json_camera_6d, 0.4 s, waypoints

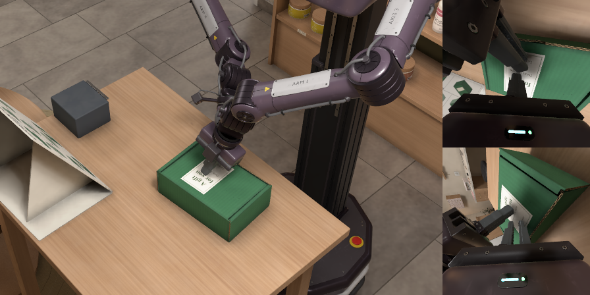R -3 28 1769, -18 97 -16, 8 17 98, 10. L -35 53 1749, -36 59 72, 71 67 -20, 0. Base. Camera 1385, 3 -70 -72
{"right": {"position": [-0.003, 0.028, 1.769], "rotation": [-0.980, -0.163, 0.112, 0.083, 0.174, 0.981], "gripper": 0.010}, "left": {"position": [-0.035, 0.053, 1.749], "rotation": [0.606, -0.442, 0.661, 0.711, 0.675, -0.200], "gripper": 0.000}, "base": [0.000, 0.000, 0.000]}

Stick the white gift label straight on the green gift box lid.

{"right": {"position": [0.001, 0.030, 1.778], "rotation": [-0.982, -0.153, 0.111, 0.088, 0.148, 0.985], "gripper": 0.012}, "left": {"position": [-0.063, 0.079, 1.726], "rotation": [0.599, -0.437, 0.671, 0.713, 0.673, -0.198], "gripper": 0.000}, "base": [0.000, 0.000, 0.000]}
